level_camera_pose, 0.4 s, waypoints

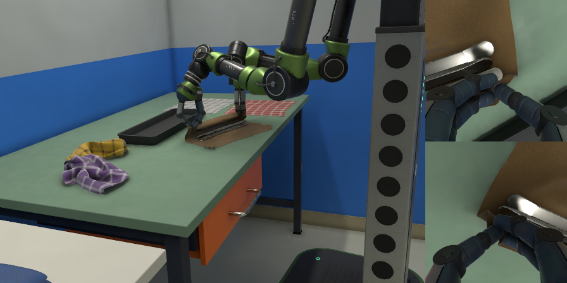R 97 348 1605, 0 100 0, -21 0 -98, 0, tips 0 0 143, 12 6 145, -12 12 145. L -92 348 1407, 0 100 0, -91 0 -41, 0, tips 0 6 142, 12 -7 145, -12 -7 145. Base. Camera 1204, -1 28 96, 100 5 0
R524587651500600500479500402000t500500500i500500500m500500500 L477587602500600500409500459000t500500500i500500500m500500500 B500500500

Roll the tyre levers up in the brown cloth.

R525585651500600500481500402000t500510495i500491496m500491497 L477585601500600500408500461000t500494497i500507496m500507497
